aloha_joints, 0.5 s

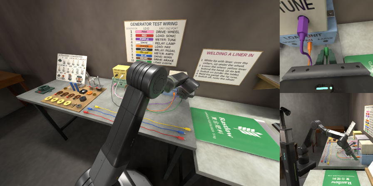R joints 86 43 58 22 46 -36, 112 -720 50, 31 -53 -79, -87 -50 0, 15. Torso joints 240. Base. Head -42 34. Camera -105 -62 500, 61 -55 -57, -67 -74 0
[1.497, 0.753, 1.011, 0.385, 0.800, -0.633, 0.13, 0.240, 0.000, 0.000, 0.000, -0.739, 0.601]

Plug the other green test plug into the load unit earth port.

[1.484, 0.796, 0.940, 0.372, 0.826, -0.613, 0.00, 0.240, 0.000, 0.000, 0.000, -0.738, 0.602]
